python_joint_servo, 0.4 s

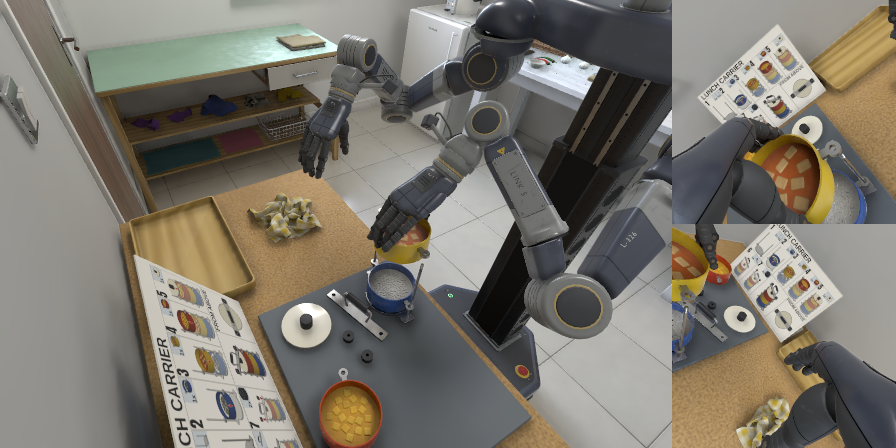R joints 73 55 -57 113 67 -92 -5, 442 -290 247, 0 0 -100, 90 43 0, 96, tips 15 -12 123, 21 106 124, 4 106 125, -13 107 122, -28 104 102. L joints 0 56 -63 109 16 -113 69, 424 -43 231, 5 -3 -100, -100 3 -5, 96, tips 17 12 123, 23 -108 123, 2 -104 127, -15 -100 123, -33 -115 95. Torso joints 579. Base. Camera 782 318 707, -37 -62 -69, -87 49 2
right.servo_j([1.268, 0.962, -0.996, 1.966, 1.161, -1.610, -0.084])
right.gripper.move(0.096)
right.move_thumb(0.015, -0.012, 0.123)
right.move_index(0.021, 0.106, 0.124)
right.move_middle(0.004, 0.106, 0.125)
right.move_ring(-0.013, 0.107, 0.122)
right.move_little(-0.028, 0.104, 0.102)
left.servo_j([0.008, 0.971, -1.102, 1.906, 0.288, -1.975, 1.201])
left.gripper.move(0.096)
left.move_thumb(0.017, 0.012, 0.123)
left.move_index(0.023, -0.108, 0.123)
left.move_middle(0.002, -0.104, 0.127)
left.move_ring(-0.015, -0.100, 0.123)
left.move_little(-0.033, -0.115, 0.095)
torso.move(0.579)
base.move(0.000, 0.000, 0.000)

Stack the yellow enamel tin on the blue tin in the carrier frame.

right.servo_j([1.269, 0.961, -0.996, 1.966, 1.161, -1.610, -0.085])
left.servo_j([0.025, 0.934, -1.137, 1.902, 0.258, -1.938, 1.208])
left.gripper.move(0.089)
left.move_thumb(0.012, -0.003, 0.125)
left.move_index(0.021, -0.097, 0.127)
left.move_middle(0.003, -0.090, 0.128)
left.move_ring(-0.013, -0.086, 0.124)
left.move_little(-0.033, -0.114, 0.095)
